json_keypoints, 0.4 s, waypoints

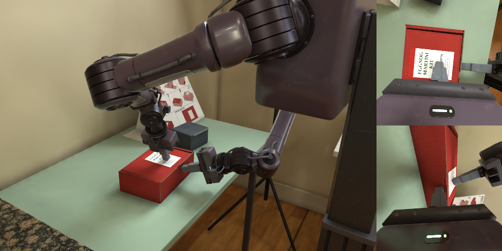R 414 -35 60, 91 15 -38, 37 6 93, 0. L 486 -17 91, 9 -42 -90, -99 -17 -2, 0. Base. Camera -161 763 632, 53 -75 -39, -81 -58 1
{"right": {"points": [304.1, -53.3, 105.2, 410.1, -35.4, 50.9, 417.5, -34.1, 69.4]}, "left": {"points": [475.5, 33.3, 199.1, 476.0, -18.8, 90.6, 495.7, -15.4, 90.9]}, "base": [0.0, 0.0, 0.000]}

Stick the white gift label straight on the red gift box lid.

{"right": {"points": [305.8, -53.1, 104.9, 412.0, -35.0, 51.0, 419.4, -33.8, 69.7]}, "left": {"points": [450.0, 29.1, 198.3, 448.0, -22.8, 89.6, 468.0, -19.6, 89.6]}, "base": [0.0, 0.1, 0.000]}
